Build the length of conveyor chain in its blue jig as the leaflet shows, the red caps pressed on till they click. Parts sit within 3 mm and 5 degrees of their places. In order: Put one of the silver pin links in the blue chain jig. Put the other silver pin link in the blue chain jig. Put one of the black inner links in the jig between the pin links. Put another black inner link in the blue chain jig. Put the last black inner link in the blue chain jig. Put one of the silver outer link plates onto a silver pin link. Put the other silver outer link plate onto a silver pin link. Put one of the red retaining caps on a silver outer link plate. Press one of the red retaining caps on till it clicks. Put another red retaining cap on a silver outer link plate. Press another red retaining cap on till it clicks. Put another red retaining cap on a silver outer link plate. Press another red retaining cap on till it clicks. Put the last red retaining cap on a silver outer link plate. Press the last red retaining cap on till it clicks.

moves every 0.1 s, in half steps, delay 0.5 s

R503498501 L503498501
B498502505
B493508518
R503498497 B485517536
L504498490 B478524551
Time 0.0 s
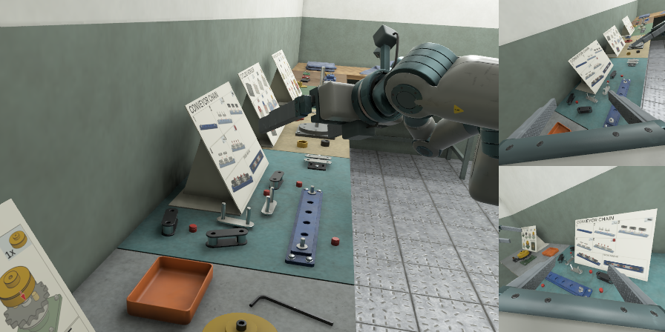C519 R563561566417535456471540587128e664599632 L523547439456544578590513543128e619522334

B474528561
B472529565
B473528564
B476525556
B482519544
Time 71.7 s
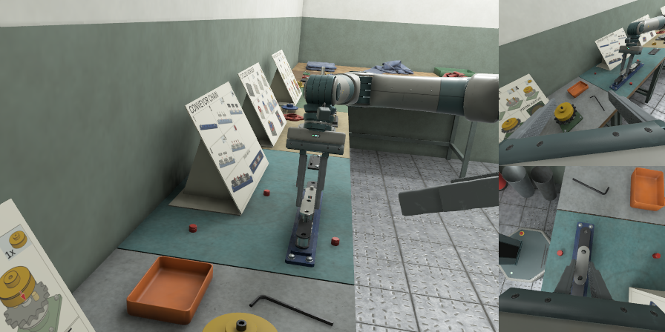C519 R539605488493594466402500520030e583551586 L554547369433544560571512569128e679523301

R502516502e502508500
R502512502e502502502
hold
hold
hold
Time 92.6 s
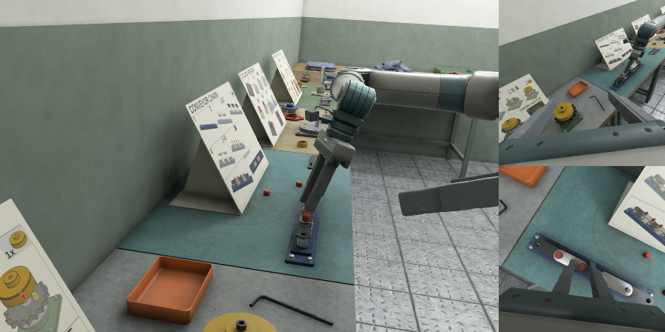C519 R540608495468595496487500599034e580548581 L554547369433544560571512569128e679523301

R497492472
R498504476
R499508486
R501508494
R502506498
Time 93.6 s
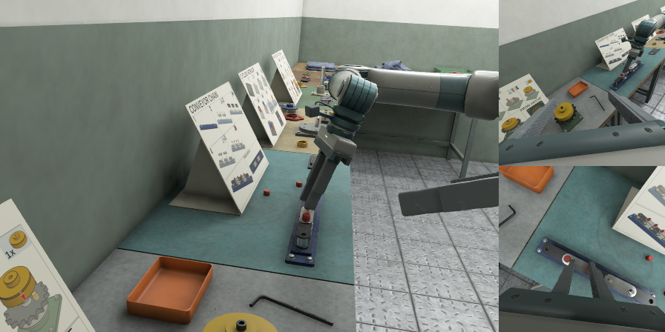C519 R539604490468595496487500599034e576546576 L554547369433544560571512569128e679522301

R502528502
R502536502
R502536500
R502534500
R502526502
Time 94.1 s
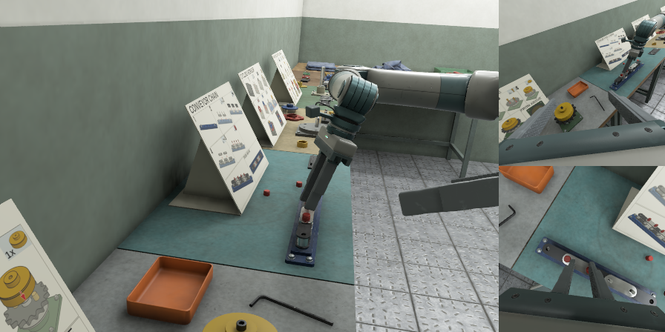C519 R539604490468595496487500599035e576546576 L554547369433544560571512569128e679522301

R502518502
R502510500
R502504500
R502502500
hold
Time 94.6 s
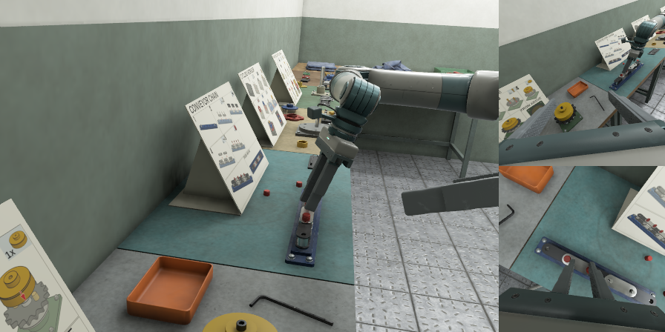C519 R539605490467594497487498599035e576546575 L555547369433544560571513569128e679522301

hold
R502492500
R500482504
R494470523498502500500
R486464545e523472536
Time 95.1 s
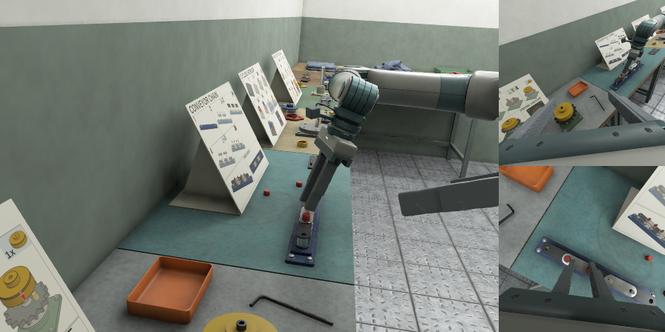C519 R539605490468595497487499599035e576546576 L554547370433544560571512569128e679522301

R475472577500506502500
R465484600500506502500
R458496616500508502500
R457498620500508502500
R457498620500508502500
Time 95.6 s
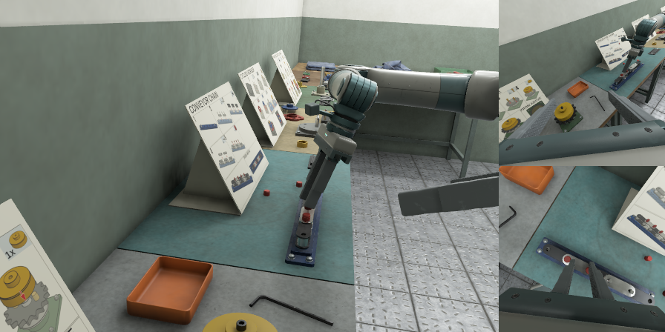C519 R538602491468595496487500599034e576545577 L554547369433544560571512569128e679523301

R457498620500508502500
R457498618500508502500
R458500616500508504500
R461506606500508504500e543500536
R466512593
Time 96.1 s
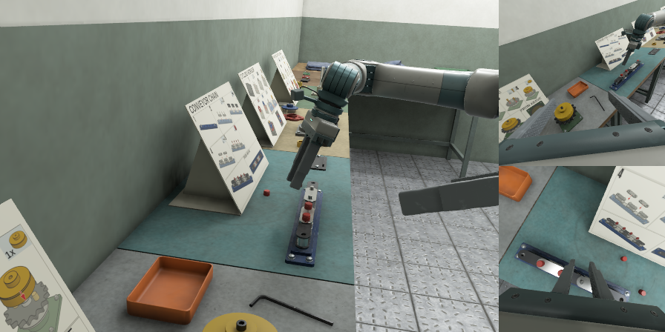C519 R531599511468595497492500600034e587543590 L554547370433544560571512569128e679522301

R476524568500506502500
R486534543
R494536523
R499528510
hold
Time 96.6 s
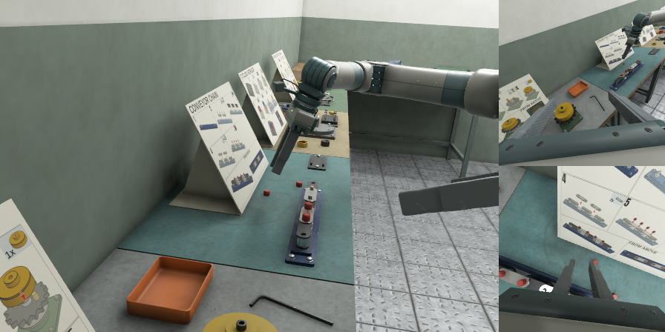C519 R522599535466594499497500600034e599544601 L554547370433544560571512569128e679522301

hold
hold
hold
hold
R502500500
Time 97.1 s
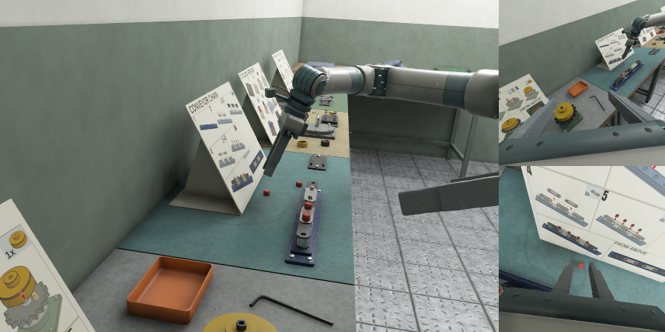C519 R518606545466594500500500600034e603547604 L554547370433544560571512569128e679522301

R502500498
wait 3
R502506500
R502518500
R502538500
R500552502
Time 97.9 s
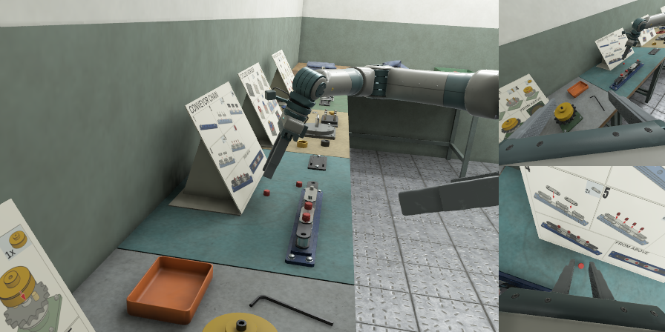C519 R518607544465594500500500600034e602547604 L554547370433544560571512569128e679522301

R502556502
R502554502
R502540502
R502528502
hold
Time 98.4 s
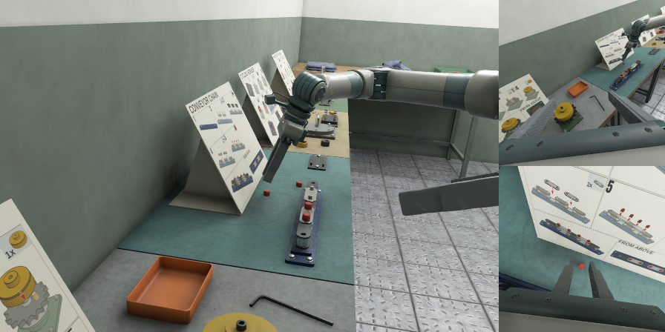C519 R518612544465594500500500600034e602550603 L554547370433544560571512569128e679522301

R502504500
hold
hold
hold
R502498500500502500476
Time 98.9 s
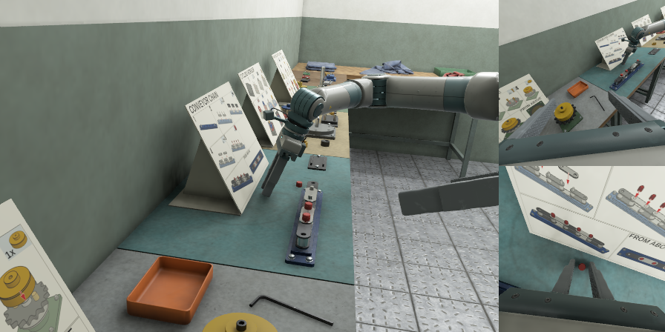C519 R518620544465594500500500600034e603554603 L554547370433544560571512569128e679522301

hold
hold
hold
R502492502
R502482502
R504464500
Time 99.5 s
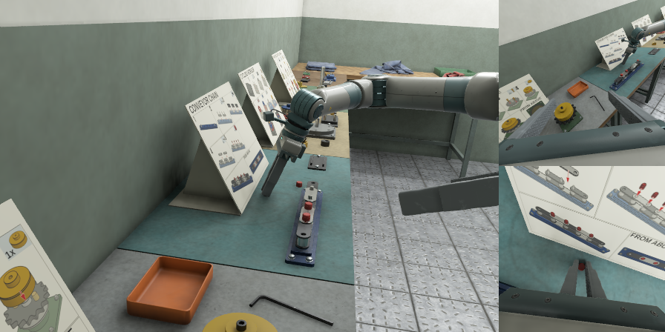C519 R518621544466594500501500600017e603554603 L554547370433544560571512569128e679522301

R506440495e496466502
R514422483
R531412463
R549422439
R563444420
R572468409
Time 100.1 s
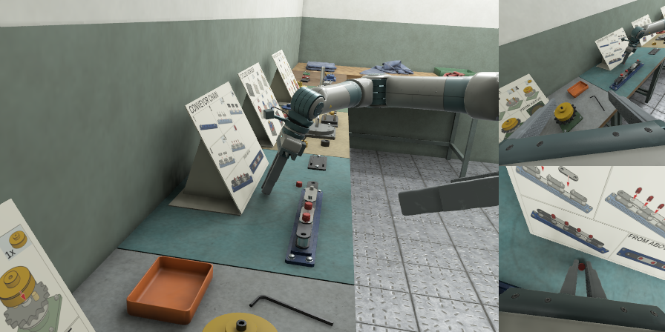C519 R518617544465594500501500600017e602552603 L554547370433544560571512569128e679522301

R575484403e463488471
R574494407
R567498416
R558500428
R547502443
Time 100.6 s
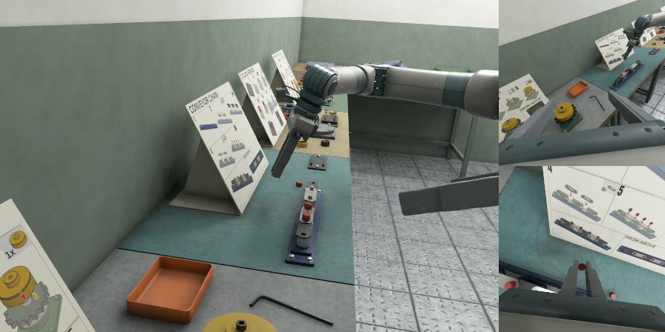C519 R526602533465594500501500600017e599545601 L554547370433544560571512569128e679523301

R533506461
R518512480
R509514493
hold
hold
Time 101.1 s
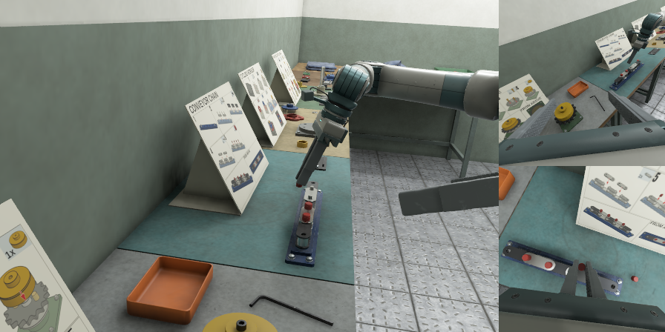C519 R539601516465594500501500600017e592544595 L554547369433544560571512569128e679523301

hold
hold
hold
hold
hold
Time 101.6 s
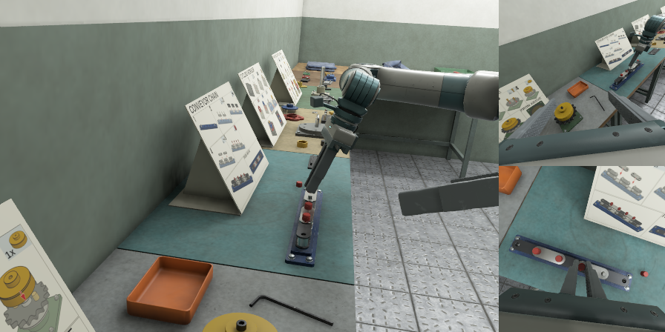C519 R543603511465594500501500600017e589546592 L554547370433544560571512569128e679523301

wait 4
R500502502
R500504502
R500510502
R502514502
R502516502
R502514502
R502510502
R502508502
hold
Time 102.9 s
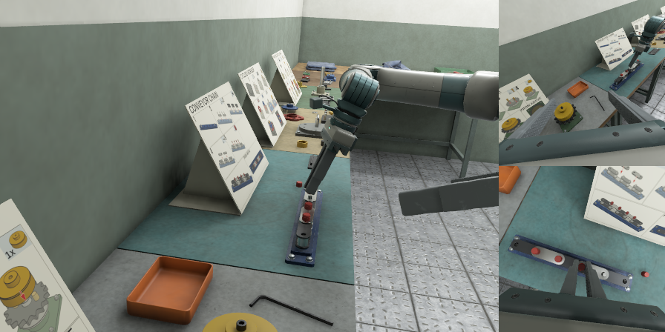C519 R543604511466594500501500600017e589546592 L554547369433544560571512569128e679523301

hold
R502500502500500500517
hold
hold
hold
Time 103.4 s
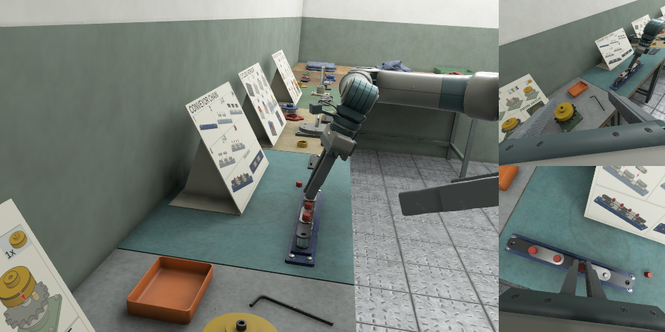C519 R543607511465594500501500600017e589549592 L554547369433544560571512569128e679523301

hold
R502492502
R502486502
R502478498
R499472492
R496476482
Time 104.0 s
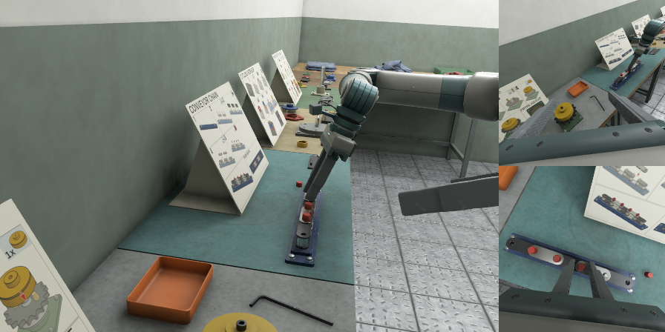C519 R543607511466594500501500600034e589549592 L554547369433544560571512569128e679523301

R494486474
R496500474
R496506478e482498480
R499508490
R500508496
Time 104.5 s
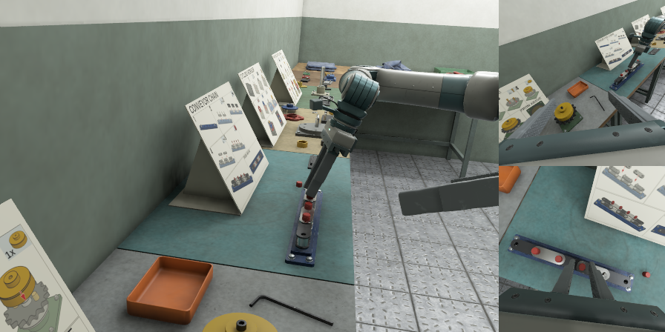C519 R542603510465594500501500600034e588546591 L554547370433544560571512569128e679523301

hold
hold
hold
R502512502
R502520502
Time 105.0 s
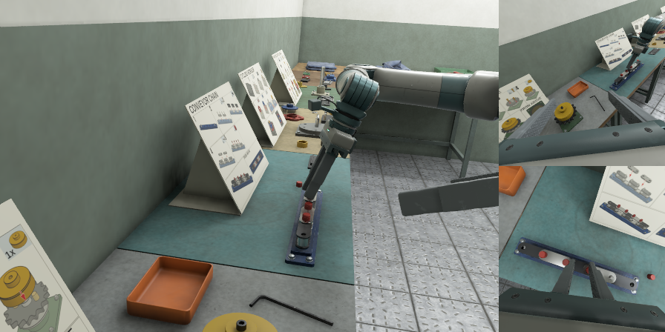C519 R541604506466594500501500600034e585546588 L554547369433544560571512569128e679523301

R502530502
R502536502
R502536502
hold
R502528502
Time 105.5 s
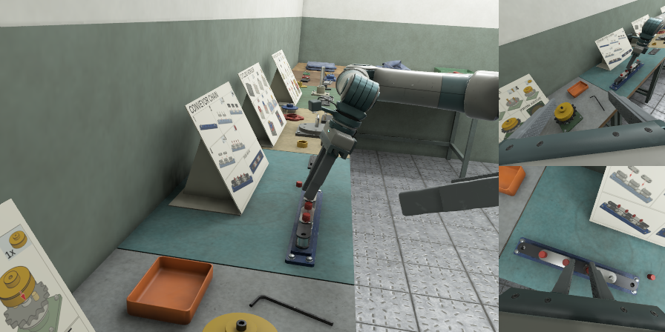C519 R541604506465594501501500600034e585546588 L554547369433544560571512569128e679523301

R502518502
R502510502
R502504502
hold
R502504500
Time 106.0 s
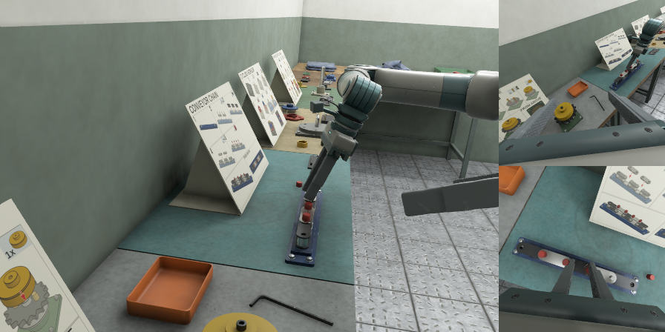C519 R541605506464593502501498600034e584547587 L555547369433544560571512569128e679523301

hold
hold
R502492502
R503480506498502500500
R503468528498510500500
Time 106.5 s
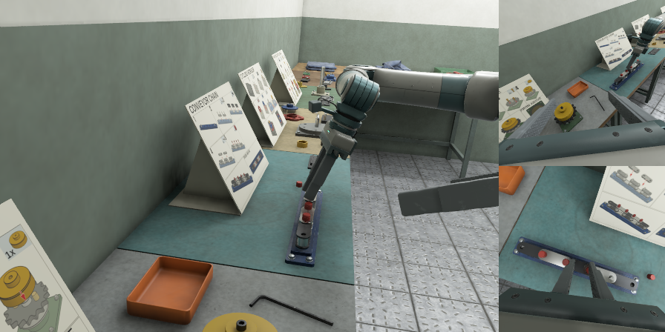C519 R541605506465594501501499600034e585546587 L554547369433544560571512569128e679523301

R505466556500520500500
R506474588500530500500e545480548
R504486612500538500500e560486561
R505494624500542500500
R505498626500546498500
R507500624500546498500
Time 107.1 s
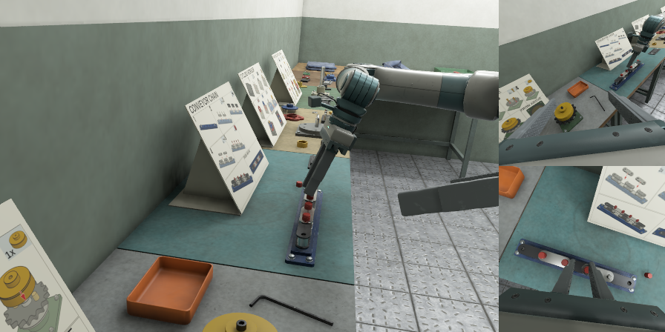C519 R541601509466594502506500600034e587544590 L554547369433544560571512569128e679523301

R507500622500546498500
R507500622500546500500
R507498622500544500500e562496541
R504502614500540500500e555496533
R505510602500536500500e549502528
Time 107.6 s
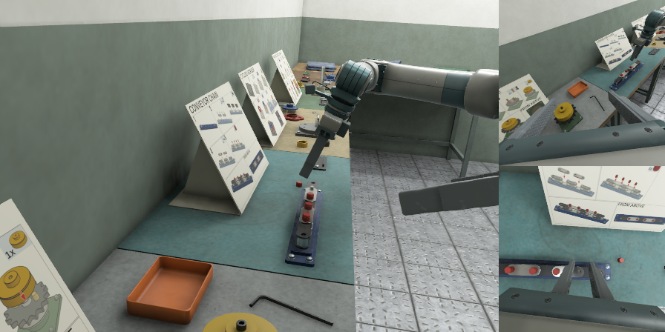C519 R542599534468594512535500594034e600543602 L554547370433544560571512569128e679523301

R505524578502530500500e532510517
R505536554502522500500e521518510
R503536528502514500500e511516507
R501528512500508500500
R502518504
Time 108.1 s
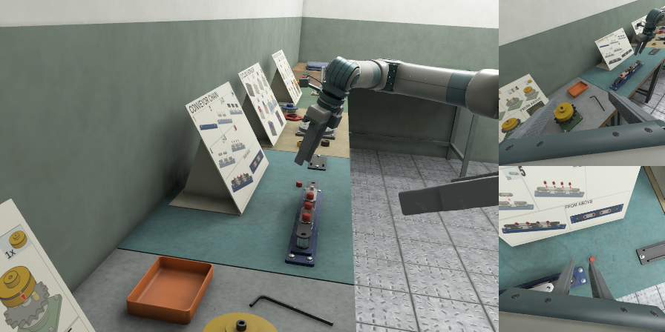C519 R543600559474594520562501578034e613543611 L554547370433544560571512569128e679522301

hold
hold
hold
hold
R502508500
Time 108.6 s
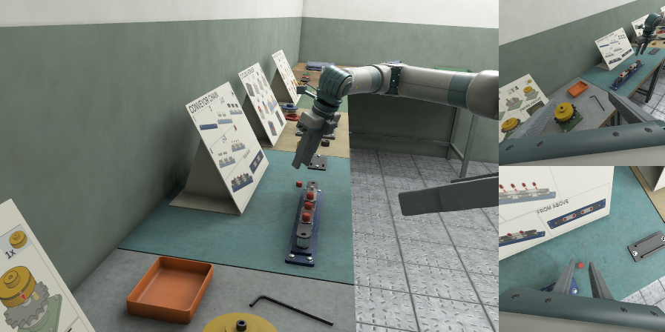C519 R543606566477594523571500571034e616546612 L554547370433544560571513569128e679523301

R502518502
R502538502
R502552502
R502558500
R502552500500500502500
R502540500
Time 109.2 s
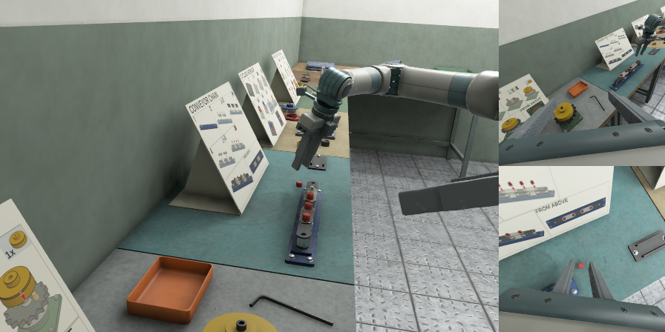C519 R543608566477595523571500571034e616547612 L554547370433544560571512569128e679523301

R502526500
R502514502
hold
hold
hold
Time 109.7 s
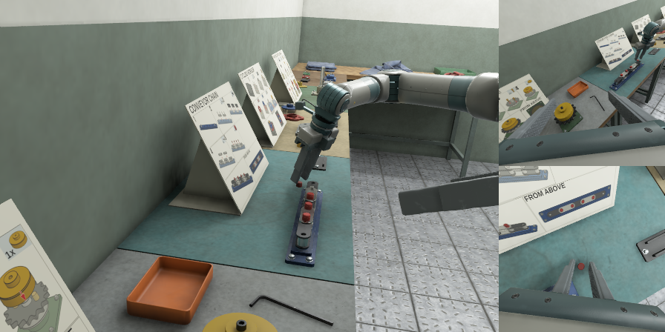C519 R543619566477594523571500571034e617552612 L554547370433544560571512569128e679523301

R502498500500500500476
hold
hold
hold
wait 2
R502496500
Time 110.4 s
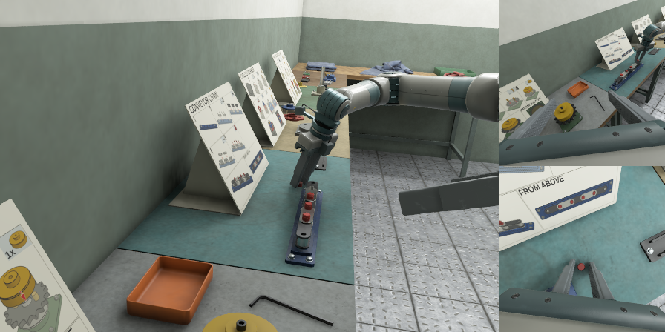C519 R543621566476594523571500571034e617553612 L554547370433544560571512569128e679523301

R502486500
R502470500
R501444494500494500500
R502420482500488500500e494458501
R506410451500480500500
R509414419500476500500
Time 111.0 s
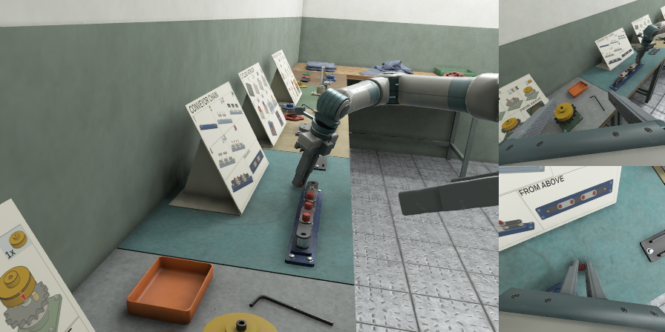C519 R543620566477594523571500571017e617553612 L554547370433544560571512569128e679523301

R510440389500472500500
R510466373500472500500
R510486373500474500500e421494447
R511496382500476500500e425498445
R511500401500482500500e435494452
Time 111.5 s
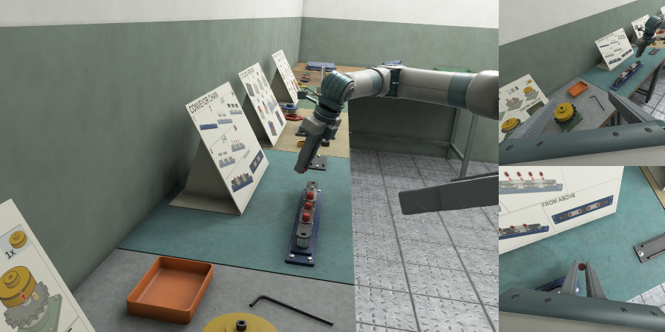C519 R543607561474594521565500576017e616547612 L554547370433544560571512569128e679523301

R509502421498486500500e448500455
R506508451
R504512478
R504514496
hold
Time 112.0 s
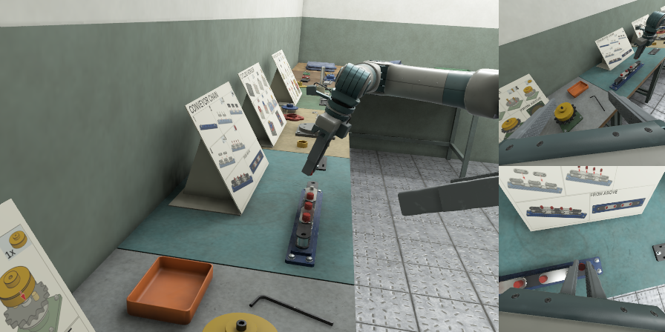C519 R545601535471594517549500587017e601544603 L554547369433544560571512569128e679522301

hold
hold
hold
hold
hold
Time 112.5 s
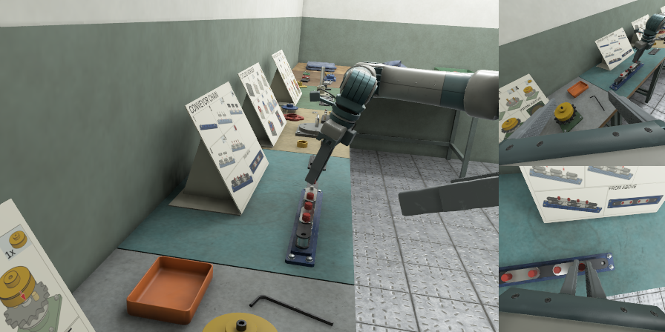C519 R546603527470594515545500589017e594545597 L554547370433544560571512569128e679523301

R502502502
R502506500500500498500
R502510500
R502514500
R502514502
R502514502
R502510502
R502508502
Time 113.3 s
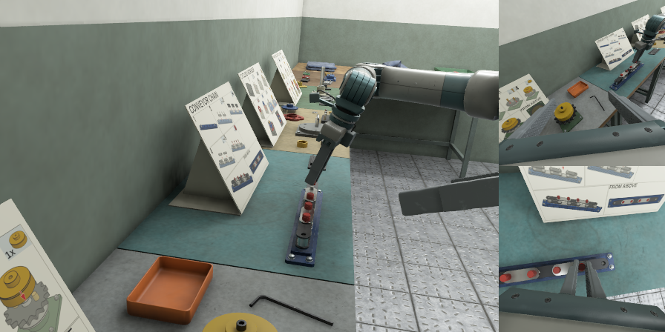C519 R546604527471594515545500589017e594546597 L554547369433544560571512569128e679523301

R502504502
hold
hold
R502502502500500500517
hold
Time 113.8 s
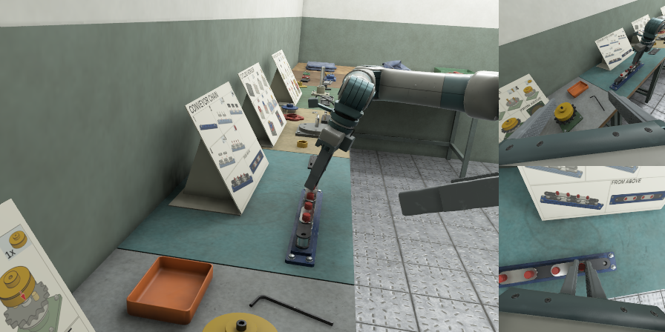C519 R546607527471595515545500589017e594547597 L554547369433544560571512569128e679523301

hold
R502498500
R502494500
R502488500
R502482500
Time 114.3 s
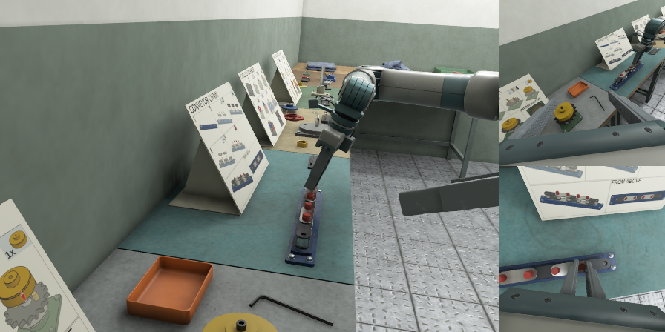C519 R546607527471594515545500589031e594548597 L554547369433544560571512569128e679523301

R498474498
R493474493
R486482483
R484494479
R484502481
R489506489
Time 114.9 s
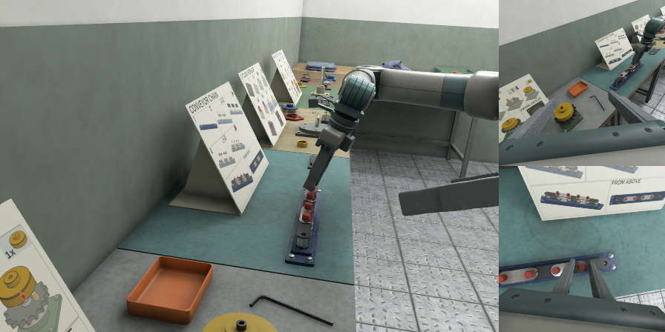C519 R546606527471594515545500589034e594547597 L554547369433544560571512569128e679523301

R495508494
R500506498
R502504500
hold
hold
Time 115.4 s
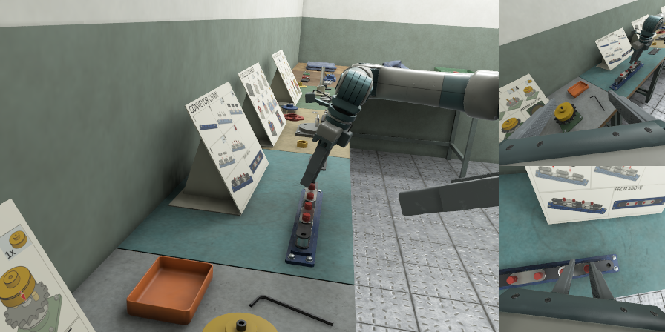C519 R543604523471595515545500589034e590546593 L554547369433544560571512569128e679523301

R502512502
R502520502
R502530502
R502536502
R502538502
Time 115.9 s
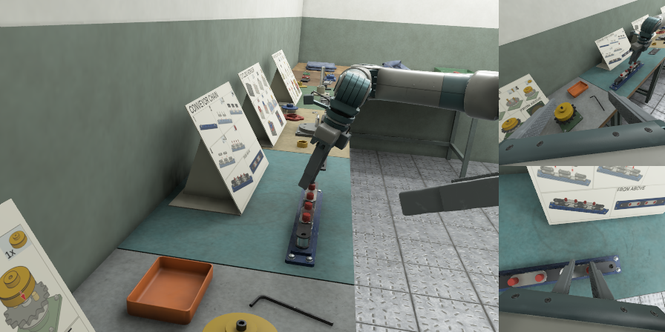C519 R542604523471594515546500589034e589546593 L554547369433544560571512569128e679523301

hold
R502528500
R502518500
R502512500
R502504500
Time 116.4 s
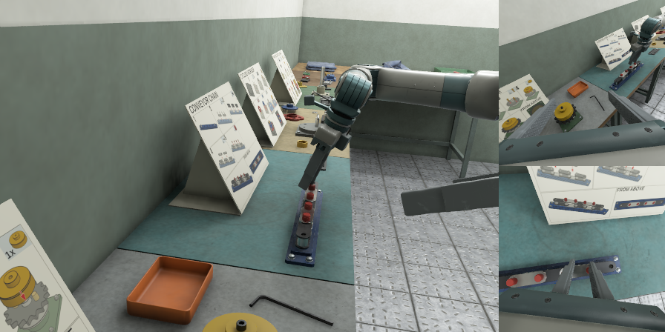C519 R542605523470594517546499589035e589547592 L555547369433544560571512569128e679523301

hold
hold
R502504500
hold
hold
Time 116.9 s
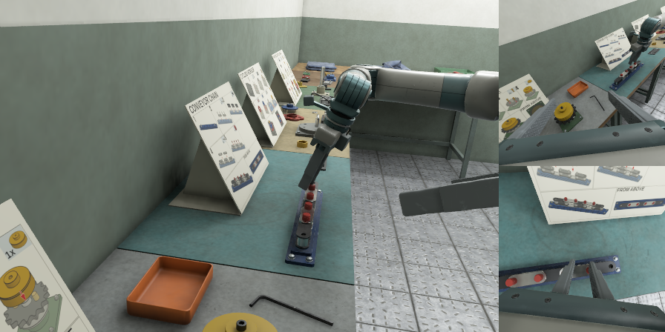C519 R542605523471594517545498589035e589547592 L554547370433544560571512569128e679523301

R502494500498500500505
R502480500e500482500
R502452500
R504426502
R512400501e504420504
R522388500e511398505
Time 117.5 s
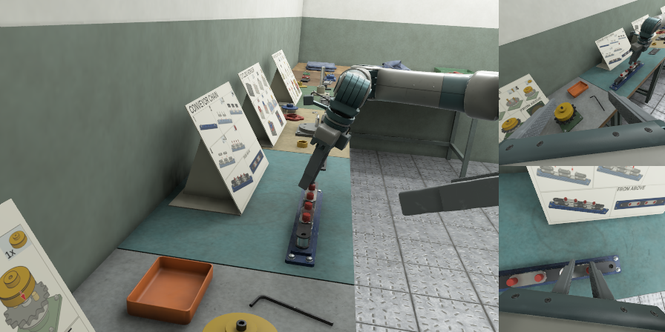C519 R542605523471594516546499589035e589547592 L554547369433544560571512569128e679523301

R542394500
R562412500e523414508
R574446499e527430514
R574472501500500500500e525448512
R562492500
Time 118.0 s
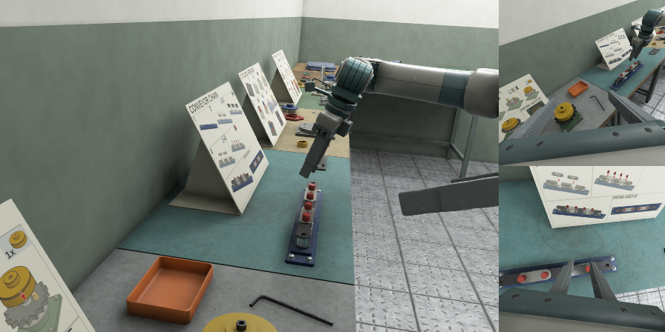C519 R542594523471594515545500589040e589539593 L554547369433544560571512569128e679523301

R544498500
hold
R510500501
hold
hold
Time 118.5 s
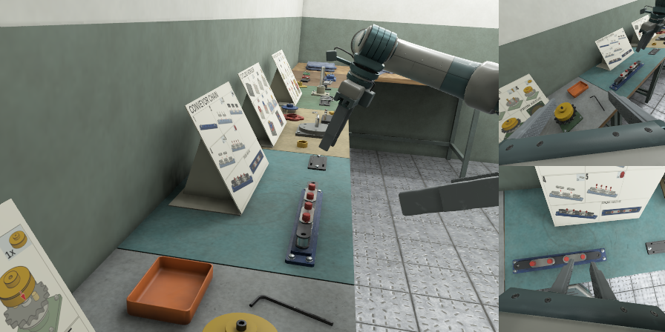C519 R555578522470594515545500589040e595520595 L554547369433544560571512569128e679523301

hold
hold
hold
hold
hold
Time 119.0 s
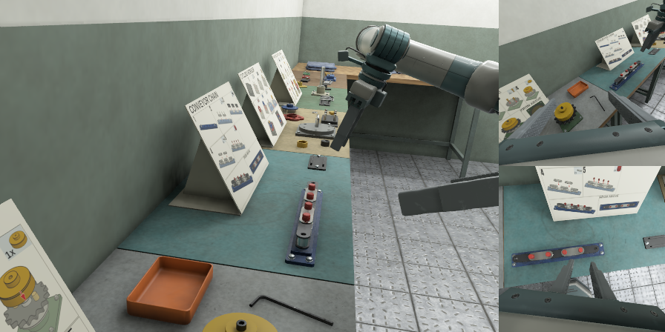C519 R559578522471594515545500589040e595520595 L554547369433544560571512569128e679523301

hold
hold
hold
hold
hold
